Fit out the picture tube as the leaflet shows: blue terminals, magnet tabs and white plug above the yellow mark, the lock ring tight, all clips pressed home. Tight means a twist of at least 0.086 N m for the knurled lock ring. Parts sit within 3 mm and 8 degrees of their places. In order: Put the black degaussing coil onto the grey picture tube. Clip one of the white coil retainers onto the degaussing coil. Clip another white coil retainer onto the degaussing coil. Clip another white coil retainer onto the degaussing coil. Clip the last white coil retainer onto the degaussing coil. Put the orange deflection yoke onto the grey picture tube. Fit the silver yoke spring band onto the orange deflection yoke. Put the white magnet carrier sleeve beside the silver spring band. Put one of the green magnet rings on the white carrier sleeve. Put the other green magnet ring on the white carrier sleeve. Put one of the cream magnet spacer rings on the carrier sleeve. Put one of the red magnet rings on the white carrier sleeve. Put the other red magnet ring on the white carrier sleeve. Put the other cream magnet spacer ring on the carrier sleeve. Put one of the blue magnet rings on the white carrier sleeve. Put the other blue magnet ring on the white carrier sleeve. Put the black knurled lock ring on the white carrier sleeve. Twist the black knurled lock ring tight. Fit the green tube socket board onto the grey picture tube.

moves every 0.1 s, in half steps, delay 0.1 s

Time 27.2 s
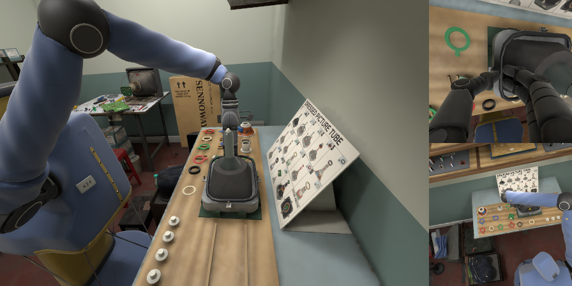C528 R511606418497597474488474404004t500488676i515514678m485515677e433492367

hold
Rt500505498i500495498m500497499
R500498500t500500499i500500501m500500501
Rt500499500i500502500m500502500
Rt500498500i500503500m500503500
Rt500496500i500505500m500505500
Ri500505500m500505500
Rt500495501i500506501m500506501
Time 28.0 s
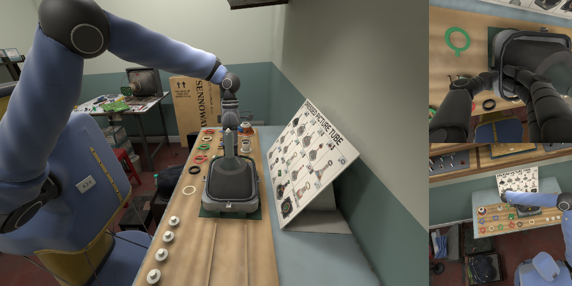C528 R511606418497597474488474404007t500486676i515515677m485516677e433492367

Rt500495501i500506501m500506501
R498496499t500492501i500508502m500509502
R499482502t500494500i500510502m500511502
R497466507i500511502m500513503
R483454510t500499500m500511502
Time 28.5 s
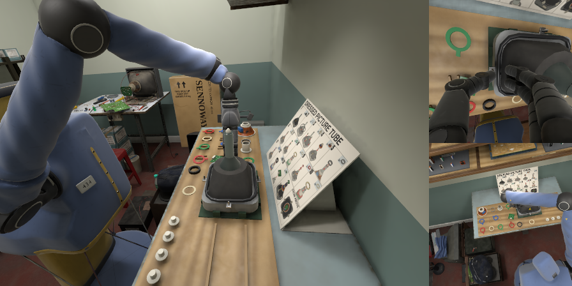C528 R512605418497597474488474404021t500478677i515520678m485522677e433491367

R465450507502500501500i500499500m500499500e461470506
R442454493503500499500i500496499m500493499e451460473
R420462478504500500500m500492499e452462437
R411474454506500500500i500497500
R409484432506500500500
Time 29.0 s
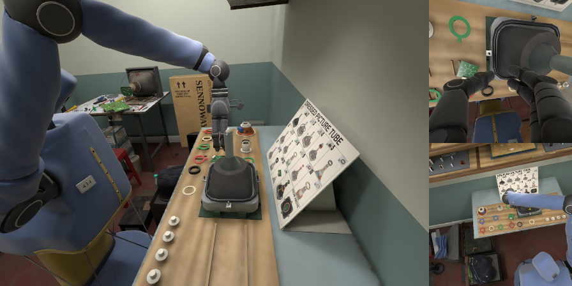C528 R500594417498597476488476404025t500477677i515524678m485525678e422482362

R414498415506500500500i500499500
R421510407506500500500
R432522403506500502500e468508368
R440530399506500502500e468514374
R446536400506502502500e467522376
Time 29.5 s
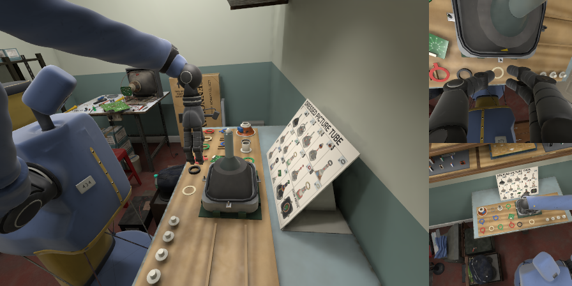C528 R479595395499598482488482402023t500477677i515522678m485523678e411480327

R449540399506502500500e466528378
R453542398506500500500e462532383
R454540401504500500500
R461540417504500500500
R468538437
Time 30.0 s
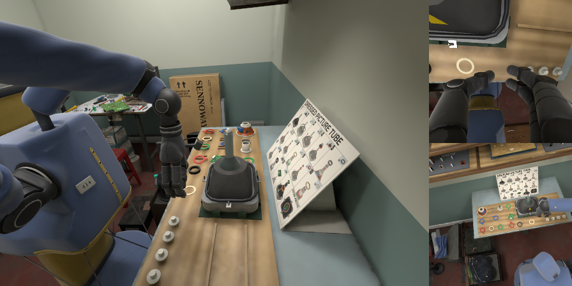C528 R466606368499599488488488402023t500477677i515522678m485523678e400487296

R480532464
R491524485499500502500
R497512497
R498502499500500500500e499502497
hold
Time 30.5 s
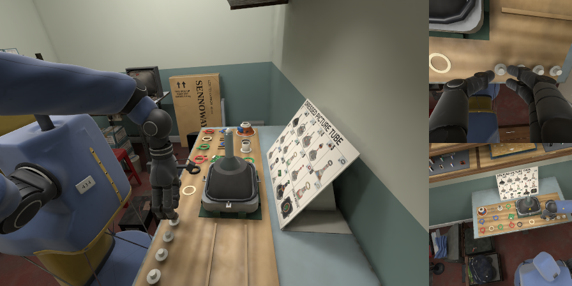C528 R462614359498599490488489401023t500477677i515522678m485523678e398492285

R498496504
hold
hold
hold
R497510503
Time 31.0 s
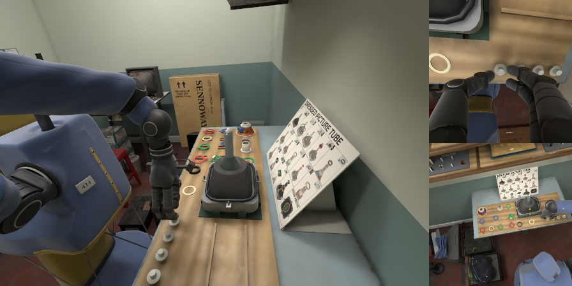C528 R462614359499599490488490401023t500477677i515522678m485523678e398492285

R494520504
R495528502
R497530501
R497524501
R498514499
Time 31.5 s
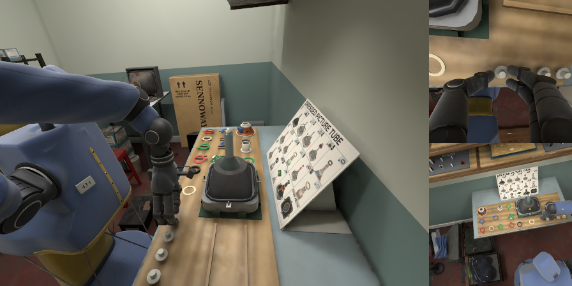C528 R461620359499599490488489401023t500477677i515522678m485523678e401494284

R497504501
R497500501
hold
hold
Rt500505500i500495500m500496500
hold
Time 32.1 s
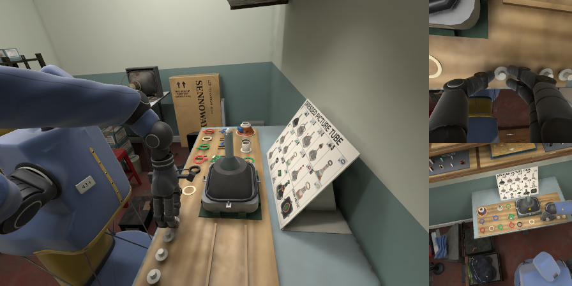C528 R461622359499599490488490401023t500477677i515522678m485523678e402495284

Rt500505500i500495500m500496500
R499498502t500500499i500495500m500496500
Ri500499499m500496500
Ri500500499m500496500
R498498504m500495500
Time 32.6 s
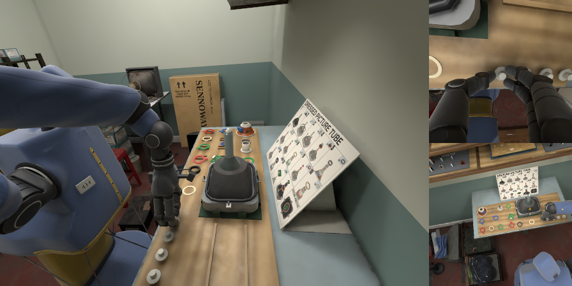C528 R461622359499599490488490401016t500479676i515518678m485517678e402495284

Rt500502499i500497499m500499499
Rt500505499i500495499m500497499
R499498502m500497498
Rt500505498i500494498
Rt500505498m500496498
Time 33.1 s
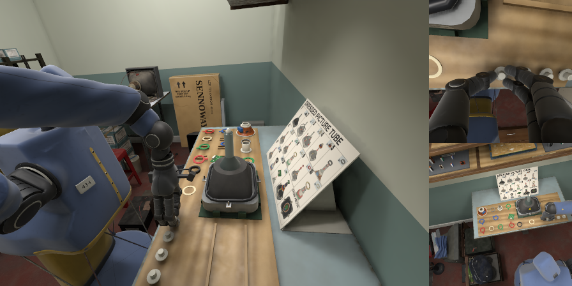C528 R461622359499599490488490401013t500481676i515517678m485515678e402495284

Rt500506498i500494498
Ri500493498m500495498
Rt500506498m500494498
hold
hold
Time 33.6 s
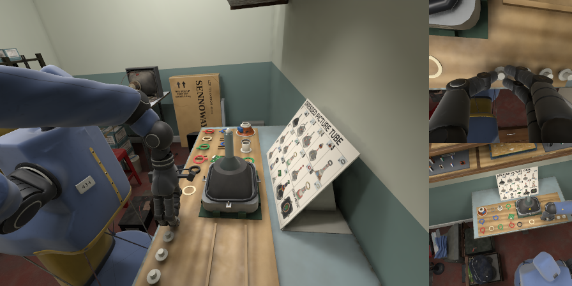C528 R461622359499599490488489401010t500484675i515516678m485515678e402495284

R500482504e490492504
R507462505
R524444505500498500500
R543436500500496500500t500503499i500494498m500496498
R564426498500494500500t500502500m500497499e493476532
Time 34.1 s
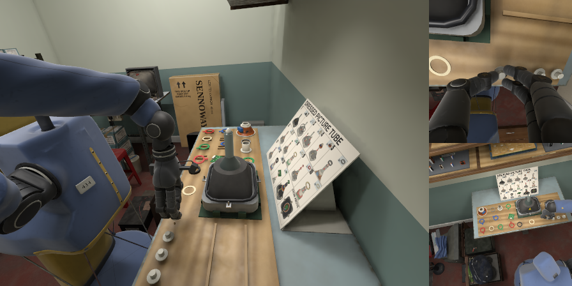C528 R465614359499599490489490401003t500487674i515512677m485512676e400493286

R576418499500492500500t500501500i500497499m500498500e497470544
R582418499498492499500t500497503i500501502m500501502
R554448501t500499503i500499502m500499502
R520482499498498499500t500500502i500499502m500498502
Rt500504500i500496500m500496500
